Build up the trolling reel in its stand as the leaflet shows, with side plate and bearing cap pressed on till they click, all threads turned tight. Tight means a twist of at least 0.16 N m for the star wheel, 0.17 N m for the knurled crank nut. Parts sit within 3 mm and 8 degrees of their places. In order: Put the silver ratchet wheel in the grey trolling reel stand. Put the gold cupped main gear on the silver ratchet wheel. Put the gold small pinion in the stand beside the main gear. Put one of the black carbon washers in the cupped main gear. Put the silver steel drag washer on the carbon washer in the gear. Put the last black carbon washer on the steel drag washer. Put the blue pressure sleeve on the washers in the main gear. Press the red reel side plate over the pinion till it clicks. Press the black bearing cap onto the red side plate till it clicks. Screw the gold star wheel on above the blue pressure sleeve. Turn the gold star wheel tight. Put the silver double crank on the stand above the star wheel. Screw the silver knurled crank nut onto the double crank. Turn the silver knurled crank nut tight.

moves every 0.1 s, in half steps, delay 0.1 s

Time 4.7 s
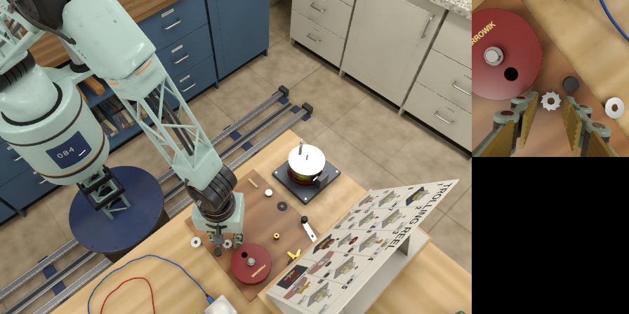C556 R480756347500600501401500512037e433567377

hold
hold
R500500500500500500493
R500500500500500500504
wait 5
R500478500
R500450500
R502426504
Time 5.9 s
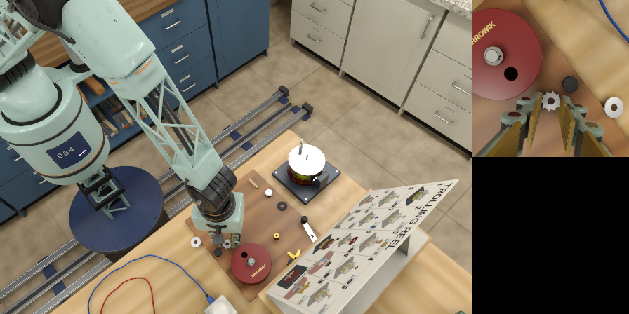C556 R480754347501600501401501512026e432566378

R509416511
R524418527
R541422544
R557436559
R566444570
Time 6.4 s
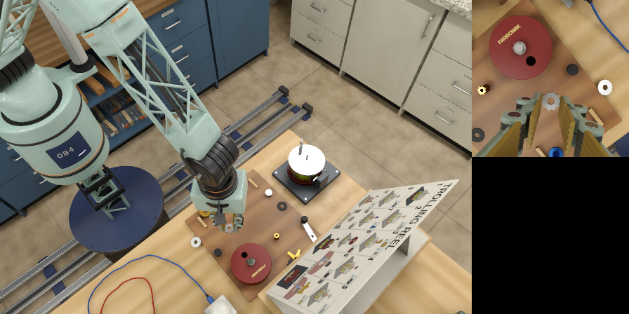C556 R486731354501600500401501513026e426551391

R570454574
R572458576
R572464578
R574466578
R576470579
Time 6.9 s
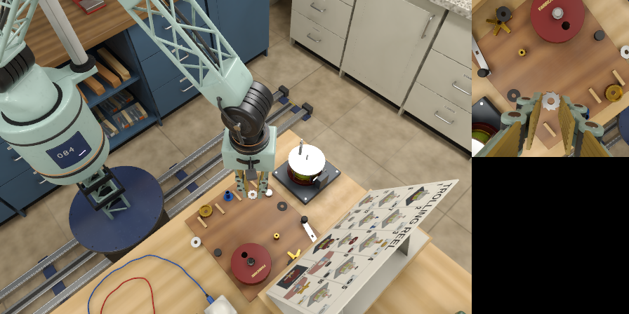C556 R504719375500600500401500513026e431549407

R574474578
R573476580
R573478580
R575480581
R574486578
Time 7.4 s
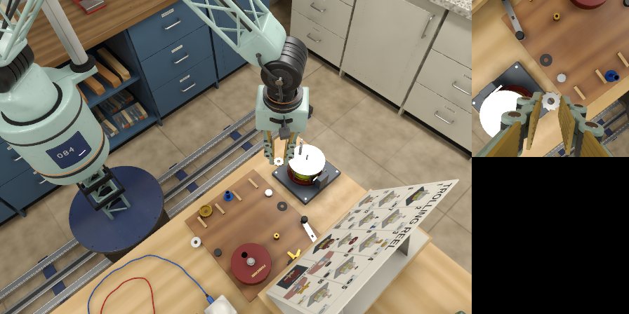C556 R524712396499600500401499513026e438552421

R566492572
R557498559
R542506542
R525516525
R509518511
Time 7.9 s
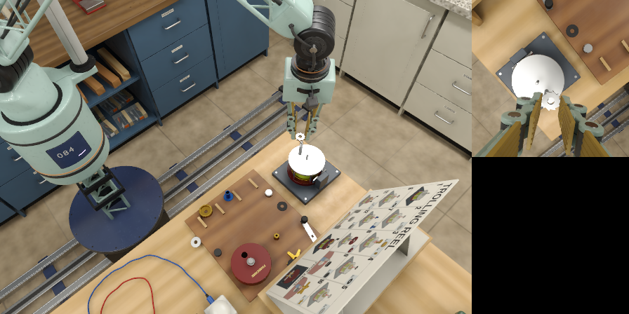C556 R538712413499600500401499512026e446558429

R502516502
R500512500
R500508500
hold
hold
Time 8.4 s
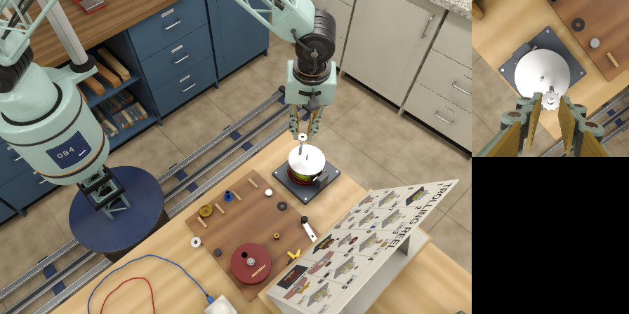C556 R539715413500600501401500513026e446559429

hold
R498504498
R498510498
R500516498
R500520500
R500518500
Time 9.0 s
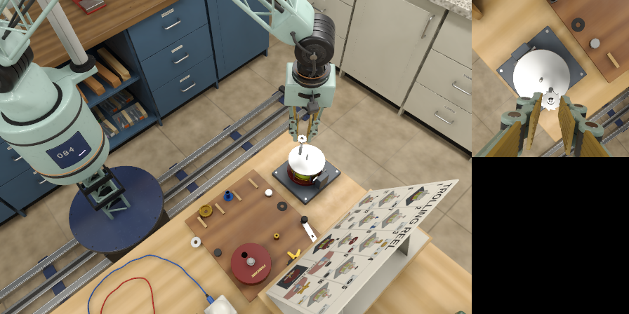C556 R539717413500600501401500512026e447560428

R500512500500500500500
R500506500
hold
hold
hold
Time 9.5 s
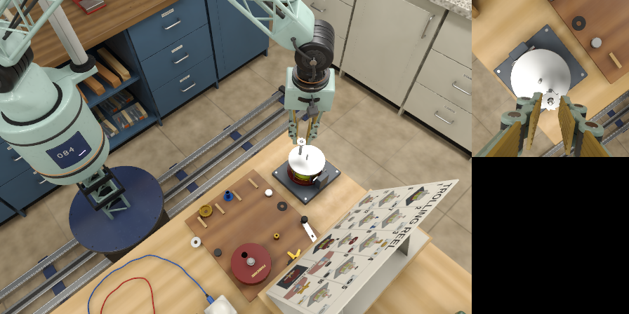C556 R539720413500600501401500512026e448561428

R500516500
R500536500
R500552500
R500554500
R500546500
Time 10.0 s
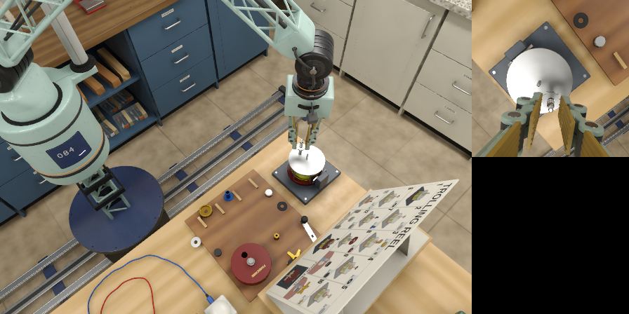C556 R539728413499600501401499512026e451565428

R498538500
R498524500
R500514500
R500508500
hold
